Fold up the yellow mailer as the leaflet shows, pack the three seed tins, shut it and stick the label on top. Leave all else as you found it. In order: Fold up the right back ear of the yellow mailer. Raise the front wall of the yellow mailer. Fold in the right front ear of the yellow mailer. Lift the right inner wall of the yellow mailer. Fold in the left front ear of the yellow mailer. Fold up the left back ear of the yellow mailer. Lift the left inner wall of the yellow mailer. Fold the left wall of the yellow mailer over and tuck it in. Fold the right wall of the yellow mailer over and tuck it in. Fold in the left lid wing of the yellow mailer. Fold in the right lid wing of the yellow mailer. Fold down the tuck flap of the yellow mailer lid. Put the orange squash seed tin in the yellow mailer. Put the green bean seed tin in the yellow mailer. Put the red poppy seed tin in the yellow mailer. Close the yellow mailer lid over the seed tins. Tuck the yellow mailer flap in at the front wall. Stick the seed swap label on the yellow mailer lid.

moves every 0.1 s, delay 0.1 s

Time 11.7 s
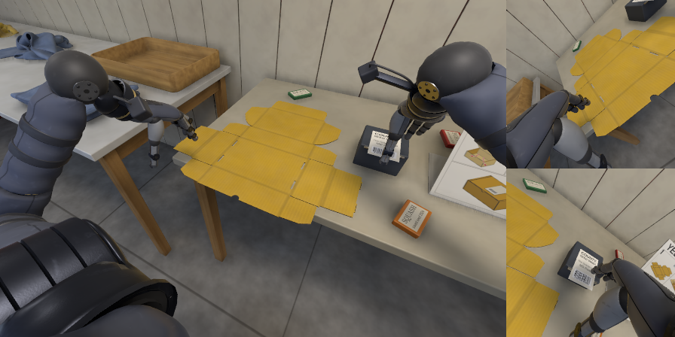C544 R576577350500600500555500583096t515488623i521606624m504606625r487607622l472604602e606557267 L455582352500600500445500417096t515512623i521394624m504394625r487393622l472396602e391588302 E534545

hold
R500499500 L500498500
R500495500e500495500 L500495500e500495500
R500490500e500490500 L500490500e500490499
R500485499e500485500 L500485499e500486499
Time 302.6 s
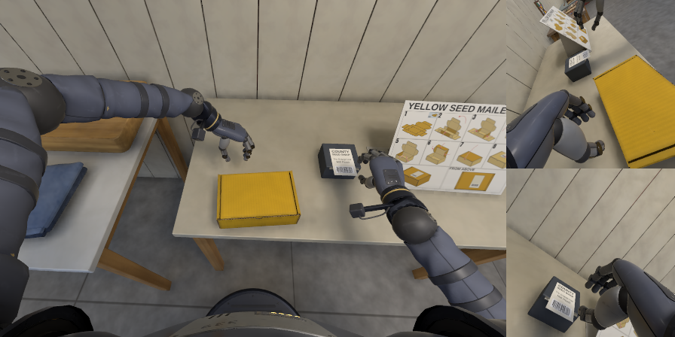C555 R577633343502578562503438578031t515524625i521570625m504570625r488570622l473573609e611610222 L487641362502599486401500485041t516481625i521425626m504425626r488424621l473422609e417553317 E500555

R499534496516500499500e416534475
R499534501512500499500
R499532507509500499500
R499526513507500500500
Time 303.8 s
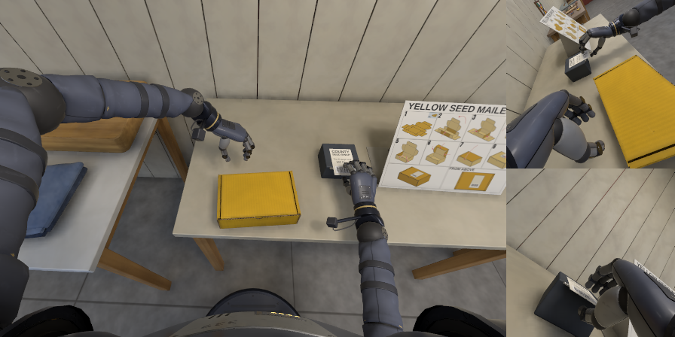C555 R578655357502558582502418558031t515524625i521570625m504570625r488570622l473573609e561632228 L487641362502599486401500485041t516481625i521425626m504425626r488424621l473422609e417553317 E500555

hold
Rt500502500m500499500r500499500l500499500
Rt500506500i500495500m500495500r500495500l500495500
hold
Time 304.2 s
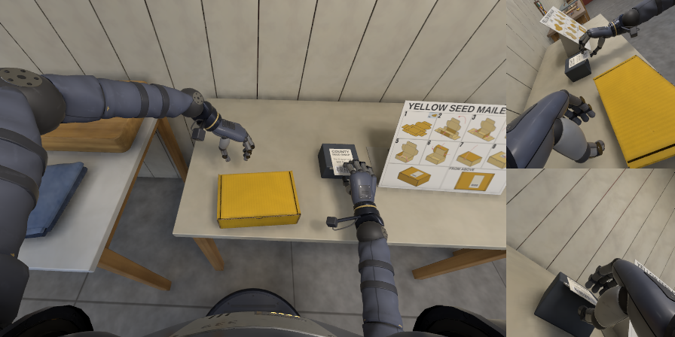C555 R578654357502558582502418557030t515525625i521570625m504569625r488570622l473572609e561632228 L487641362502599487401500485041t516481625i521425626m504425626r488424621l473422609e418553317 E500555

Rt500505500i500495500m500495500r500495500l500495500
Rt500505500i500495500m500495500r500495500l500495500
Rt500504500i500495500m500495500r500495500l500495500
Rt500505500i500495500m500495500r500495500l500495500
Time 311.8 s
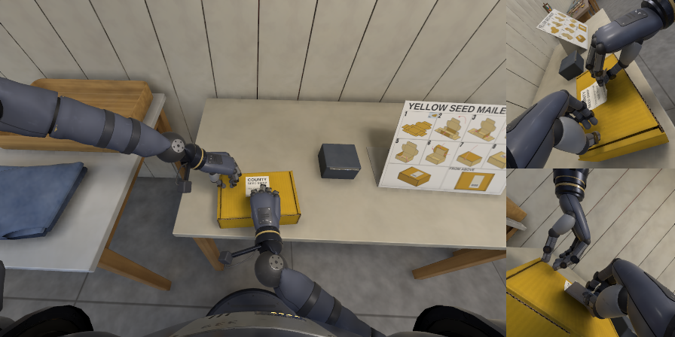C555 R504646329500572570489431571000t515545622i521553625m501553625r488545620l472551609e572631229 L481648340505600501403505476010t515466625i521441625m504440625r488440622l473438609e404545311 E500555

L531501504
L531501504
L532505503
L530509502
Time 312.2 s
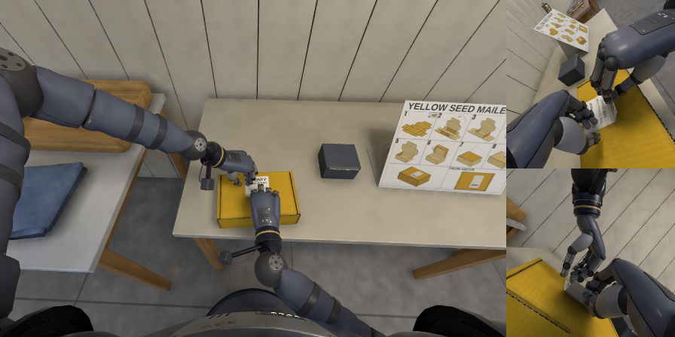C555 R504646329500572570489431571000t515545623i521553625m505553625r488545620l472551609e572631229 L495648342505600501403505476010t515466625i521441625m504440625r488440622l473438609e416544316 E500555

L519510502
L506509501
L500507499
hold
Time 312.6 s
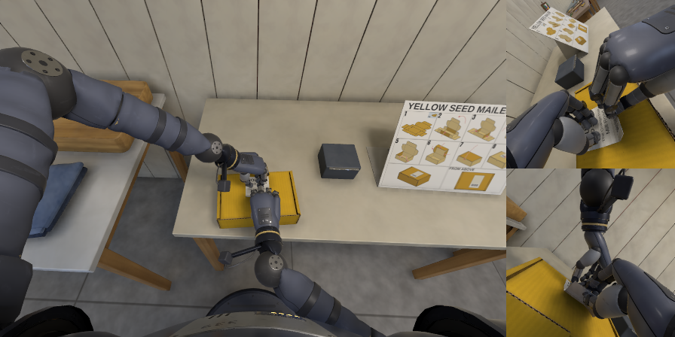C555 R504647329500572570489431571000t515544623i521553625m505553625r488545620l472551609e572631229 L501651343505600501403505476010t515465624i521441625m504440625r488440622l473438609e425547319 E500555

hold
hold
Rt500515493i499486494m500493496 Lt501502500
Rt499500500i500499500m500499500
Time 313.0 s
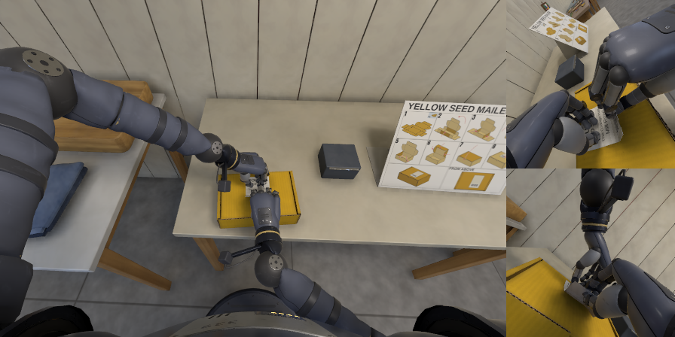C555 R504647329500572570489431571000t515544623i521553625m505553625r488545620l472551609e572631229 L502651343505600502403505476010t514465624i521441625m504440625r488440622l473438609e425547319 E500555

Rt500499500i499502500m500501500r500502500l500502500
Rt500498500i500503500m500503500r500503500l500503500
Rt500497500i500504500m500504500r500505500l500505500 L499504499t501502501
Rt500491500i500508500m500508500r500511501l499510500
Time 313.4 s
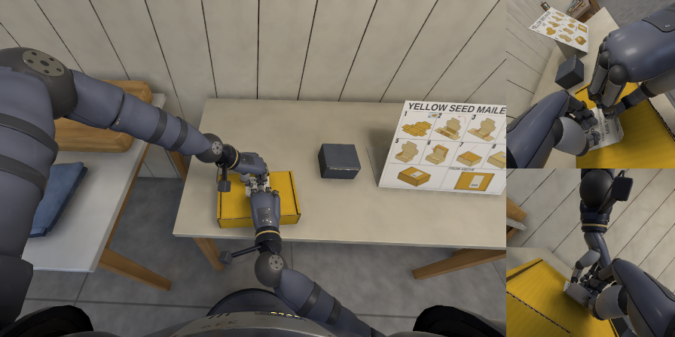C555 R504647329500572570489431571000t515541623i522556625m505555625r488547620l472554609e572631229 L502652343505600502403505476010t515466624i521441625m504440625r488440622l473438609e425547319 E500555

Rt500486501i499509500m500510500r499515501l500511500
Rt499486501 Lt501502501
Rt499489500r500510501l501507500
Rt499493500r500505501
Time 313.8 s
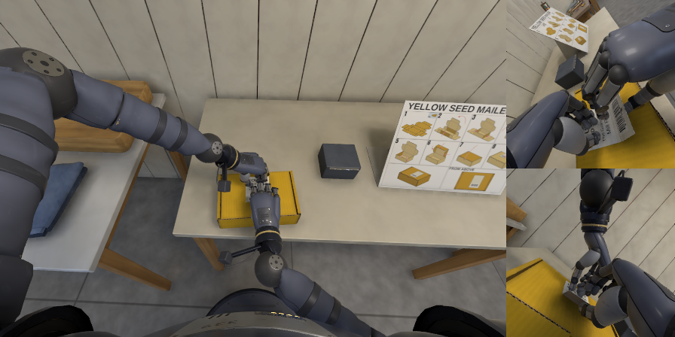C555 R504647329500572570489431571024t516527624i521565625m505565625r487562620l472565609e572631229 L502652343505600502403505476010t515466624i521441625m504440625r488440622l473438609e425547319 E500555

Rr500503501 Lt501502501
Rt499499500
Rt498501500
Rt498502500
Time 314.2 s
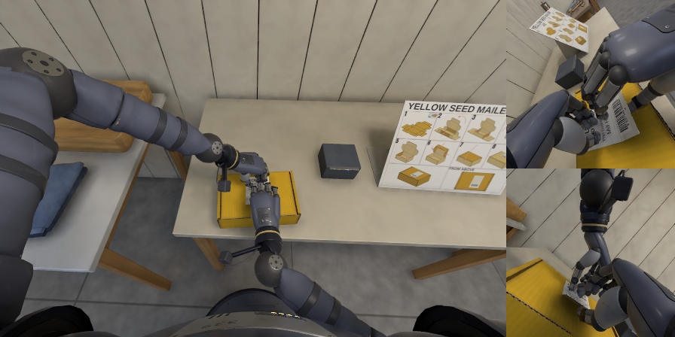C555 R504647329500572570489431571029t516522624i521566625m505566625r488566622l473568609e572631229 L502652343505600502403505476010t515465624i521441625m504440625r488440622l473438609e425547319 E500555

Rt498503500 Lt501503501
Rt499503500
R500500497t499503500
R501501489498500500500t499503500
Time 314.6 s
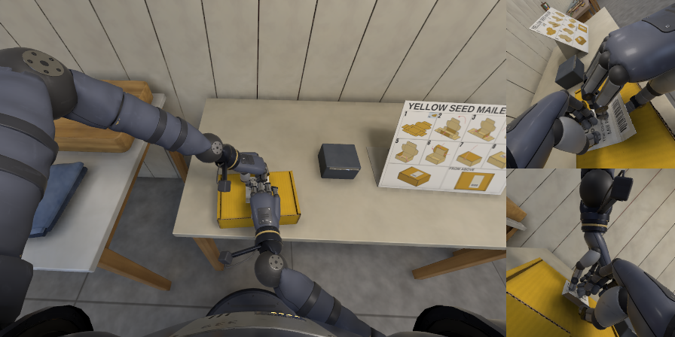C555 R504647329500572570489431571026t515525624i521566625m505566625r488566622l473569609e572631229 L502652344505600502403505476010t515466625i521441625m504440625r488440622l473438609e425547319 E500555

R502500481496500500500
R502496476495500501500t500501500
R502489474494500502500
R502477470491501504500t501500500
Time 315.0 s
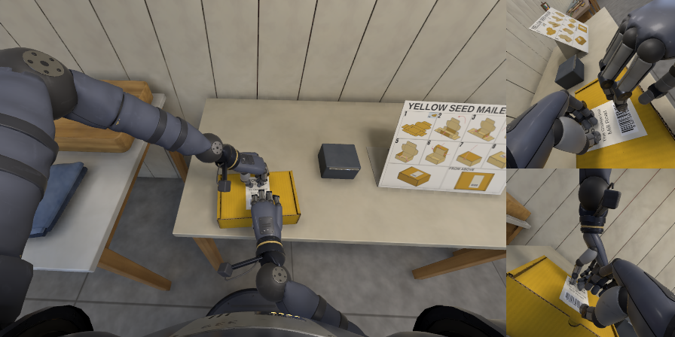C555 R505645320499576565490435575023t514528624i521566625m505566625r488566622l473569609e573630224 L502652344505600502403505476010t515466625i521441625m504440625r488440622l473438609e425547319 E500555

R509471473490499505500e510493483
R527482492492492502500e541490504 Lt500503500
R543495511495485499500e570481524
R550500520496482499500e583469534
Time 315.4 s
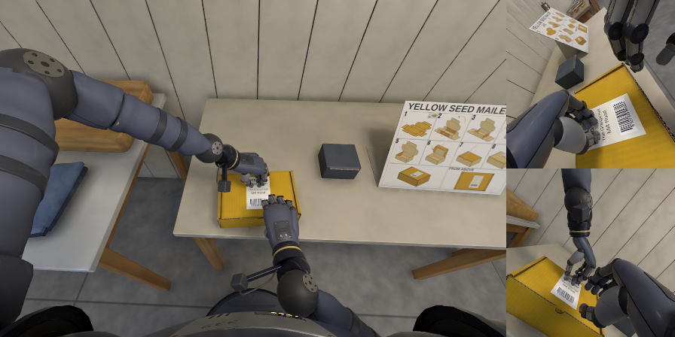C555 R513637313491583555486445582023t515528624i521566625m505566625r488566622l473569609e582626219 L502652344505600502403505476009t515465624i521441625m504440625r488440622l473438609e426547320 E500555

R550500520496482500500e582455535
R548499518495483499500e575443532 L498502499
R548501518495485498500e563436528 L497501499t500502501
R548503518496486498500e550434524 L498499499
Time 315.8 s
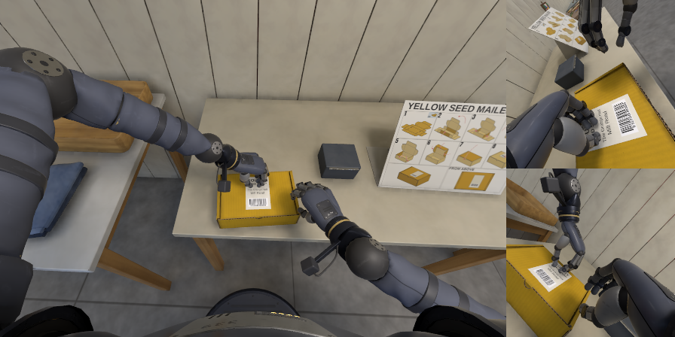C555 R534637320479587545463450579023t515528624i521566625m505566625r488566622l473569609e617607233 L501652343505600501403505476011t515467624i521441625m504440625r488440622l473438609e425547319 E500555

R547504518496486498500 L499496499
R548504518496486498500 L499495499t500501501
R542503516496488498500 L499495500t500498500
R524501509 Lt500497499
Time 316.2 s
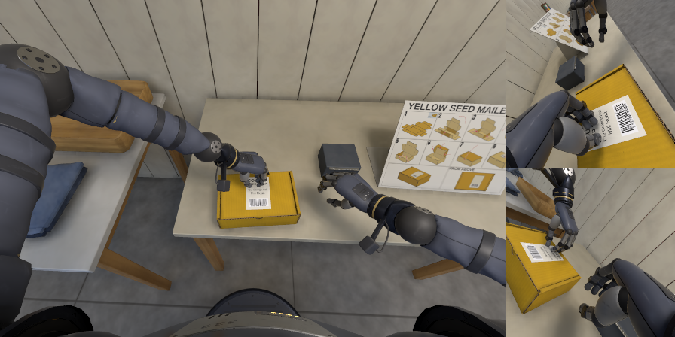C555 R554639328474590534445457572023t515528624i521566625m505566625r488566622l473569609e634579243 L501650343505600501403505476013t515469625i521441625m504440625r488440622l473438609e424546319 E500555

hold
hold
R499500499
hold
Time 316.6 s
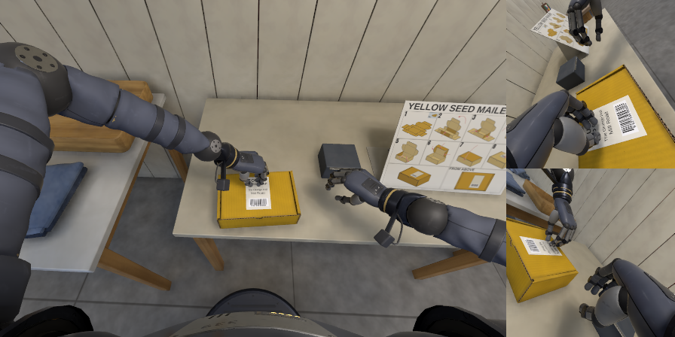C555 R558639329473591533443458571023t515528624i521566625m505566625r488566622l473569609e637573246 L501650343505600501403505476010t515466624i521441625m504440625r488440622l473438609e424545319 E500555

L500500499
L501500487
L502500472
L501502474
L500505488500499500500
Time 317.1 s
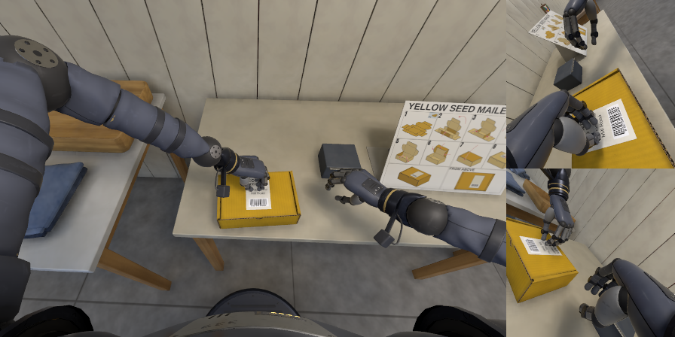C555 R558639329473591533443458571023t515528624i521566625m505566625r488566622l473569609e637573246 L502650339505600501403505476010t515466624i521441625m504440625r488440622l473438609e426542319 E500555

L500506498
L500507500
L500500499
L500492497
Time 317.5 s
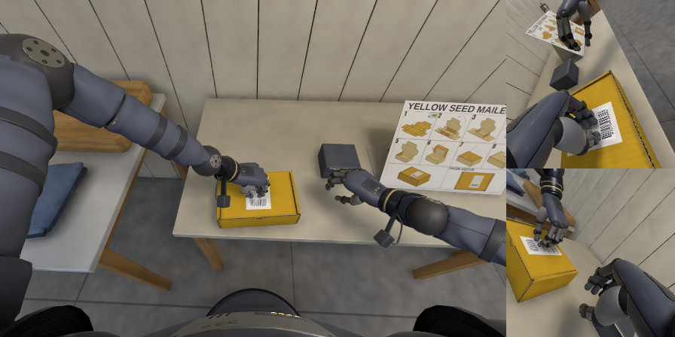C555 R558639329473591533443458571023t515528624i521566625m505566625r488566622l473569609e637573246 L502652334505600501403505475010t515466624i521441625m504440625r488440622l473438609e427543319 E500555

L501492487
L502497474
L502502477e506498501
L500505490e501504501
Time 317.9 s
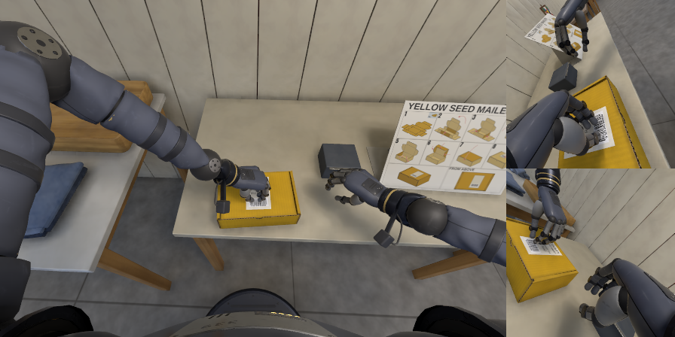C555 R558639329473591533443458571023t515528624i521566625m505566625r488566622l473569609e637573246 L502650328505600501403505475010t515466624i521441625m504440625r488440622l473438609e429539319 E500555

L499507498e497508500
L500507501e496509500
L500504500
L500502500
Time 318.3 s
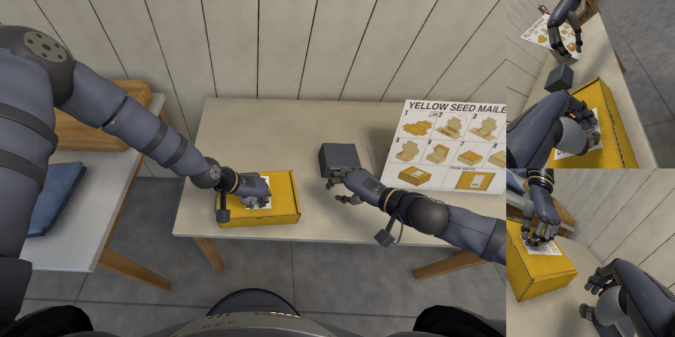C555 R558638329474591533443458571023t515528624i521566625m505566625r488566622l473569609e637572246 L503651325505600501403505475010t515466624i521441625m504440625r488440622l473438609e429541319 E500555

L500499500
L500494500
L500490500
L500489500
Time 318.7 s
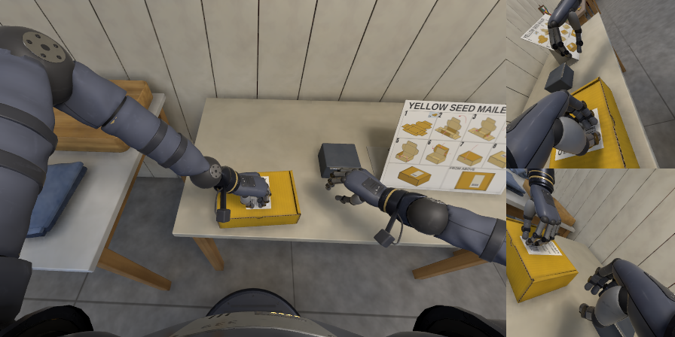C555 R558639329473591533443458571023t515528624i521566625m505566625r488566622l473569609e637572246 L503651325505600501403505475010t515466624i521441625m504440625r488440622l473438609e429540319 E500555

L500493500
L500497499
hold
hold
